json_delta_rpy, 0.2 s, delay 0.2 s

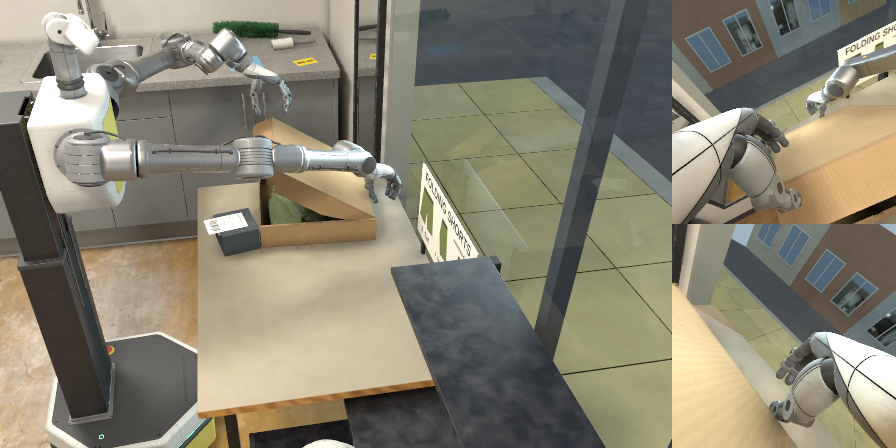R 886 -12 64, 14 4 -99, 96 26 14, 33, tips 15 26 135, 25 75 136, 7 75 135, -12 76 131. L 580 184 303, 3 -22 -98, -100 7 -4, 64, tips 12 -11 134, 25 -91 136, 7 -91 135, -12 -92 131. Base. Camera 351 -1647 1139, 19 80 -57, 97 -23 0

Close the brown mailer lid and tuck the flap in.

{"left": {"position": {"x": -5.9, "y": -21.8, "z": -2.7}, "rotation": {"roll": 2.8, "pitch": -1.8, "yaw": -3.8}}}
